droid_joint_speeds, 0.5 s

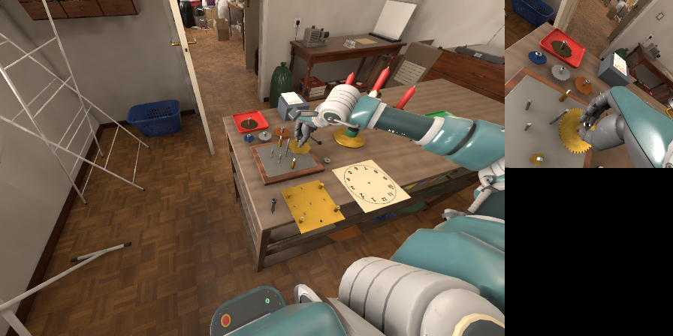R joints 115 83 -116 115 -116 61 -129, 511 -360 945, 0 1 -100, 98 -20 0, 8, tips 15 33 124, 24 55 125, 7 57 125, -10 43 56, -22 41 51. Torso joints 638. Base. Head -20 50. Camera 125 -32 1355, 60 -22 -77, -34 -94 0

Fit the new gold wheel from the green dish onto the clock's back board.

[-0.04, 0.00, -0.01, -0.01, -0.04, -0.04, 0.02, 1.00, 0.000, 0.000, 0.000, 0.000, 0.000, 0.000, 0.000, 0.000, 0.000, 0.000, 0.000, 0.000, 0.000, 0.000, 0.000, 0.000, 0.000, 0.000, 0.000, 0.00, 0.00]
